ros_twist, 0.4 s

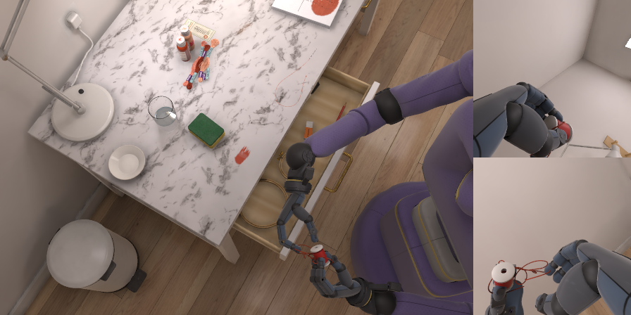R 553 -49 930, -27 95 -13, 95 24 -17, 29, tips 17 18 106, 26 63 107, 7 63 107. L 533 7 977, 24 -89 38, -84 -39 -38, 8, tips 20 -27 105, 26 -51 107, 7 -51 107. Camera 675 90 1976, -2 -34 -94, -97 25 -7

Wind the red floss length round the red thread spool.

right_twist: {linear: {x: 0.026, y: -0.097, z: 0.053}, angular: {x: -0.07, y: -0.02, z: 0.00}}
right_gripper: {position: 0.042}
right_thumb: {thumb_x: 0.000, thumb_y: -0.010, thumb_z: 0.000}
right_index: {index_x: 0.000, index_y: 0.009, index_z: 0.000}
right_middle: {middle_x: 0.000, middle_y: 0.009, middle_z: 0.000}
left_twist: {linear: {x: 0.000, y: 0.000, z: 0.000}, angular: {x: 0.00, y: 0.00, z: 0.00}}
left_gripper: {position: 0.000}
left_thumb: {thumb_x: 0.000, thumb_y: 0.000, thumb_z: 0.000}
left_index: {index_x: 0.000, index_y: 0.000, index_z: 0.000}
left_middle: {middle_x: 0.000, middle_y: 0.000, middle_z: 0.000}
